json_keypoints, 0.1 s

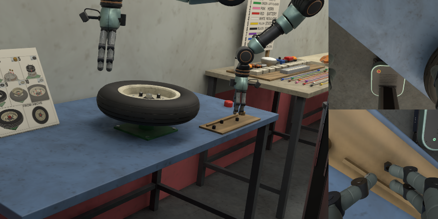R 141 -480 54, 0 0 -100, -3 100 0, 16, tips 0 -17 145, 12 16 147, -12 16 146. L 637 90 314, 0 0 -100, 0 -100 0, 126, tips 0 75 145, 12 -74 147, -12 -74 147. Base. Camera 506 1303 528, -3 -96 -27, -100 1 9
{"right": {"points": [141.6, -480.3, 174.0, 141.8, -498.3, 54.0, 140.8, -462.6, 54.0], "thumb": [0.0, -17.1, 145.3], "index": [11.5, 15.7, 146.7], "middle": [-11.5, 15.8, 146.3]}, "left": {"points": [637.5, 89.8, 434.4, 637.3, 17.0, 314.3, 637.1, 163.1, 314.5], "thumb": [0.0, 75.1, 145.4], "index": [11.5, -74.1, 146.5], "middle": [-11.5, -74.1, 146.5]}, "base": [0.0, 0.0, 0.000]}

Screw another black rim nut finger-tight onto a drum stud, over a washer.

{"right": {"points": [139.3, -478.6, 167.9, 139.7, -496.3, 47.9, 139.2, -460.7, 47.9], "thumb": [0.0, -16.3, 145.2], "index": [11.5, 16.0, 146.7], "middle": [-11.5, 15.4, 146.3]}, "left": {"points": [637.4, 89.8, 434.6, 637.1, 16.8, 314.6, 637.0, 162.9, 314.6]}, "base": [0.0, 0.1, 0.000]}
